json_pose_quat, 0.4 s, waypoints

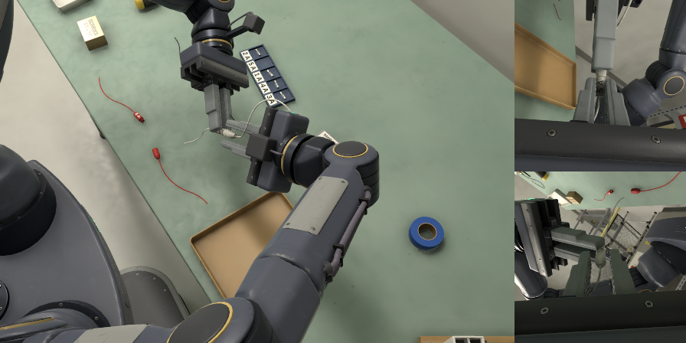R 439 -21 1051, -33 85 -41, -63 -52 -58, 20. L 434 13 1042, -40 -88 -24, -67 11 73, 10. Camera 275 -428 1691, 22 45 -87, 86 -50 -4
{"right": {"position": [0.439, -0.021, 1.051], "rotation": [0.440, -0.813, 0.214, 0.316], "gripper": 0.020}, "left": {"position": [0.434, 0.013, 1.042], "rotation": [0.610, 0.663, -0.425, 0.087], "gripper": 0.010}}

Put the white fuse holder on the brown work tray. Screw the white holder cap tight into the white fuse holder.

{"right": {"position": [0.440, -0.021, 1.051], "rotation": [0.439, -0.812, 0.214, 0.319], "gripper": 0.013}, "left": {"gripper": 0.000}}
